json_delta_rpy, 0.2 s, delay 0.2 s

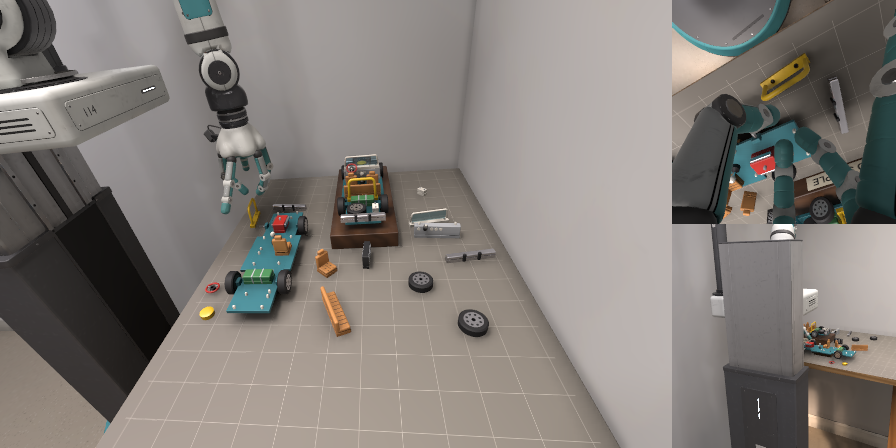R 339 97 98, 0 0 -100, 100 5 0, 22, tips 0 -20 146, 110 -36 132, 11 15 146, -11 15 146, -109 -36 133. Base. Camera 571 -560 406, -6 84 -55, 99 0 -11

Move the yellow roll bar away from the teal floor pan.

{"arm": {"position": {"x": -3.5, "y": 2.1, "z": -9.4}, "grip": 0.15, "index": {"index_x": -1.6, "index_y": 0.4, "index_z": 1.5}}}
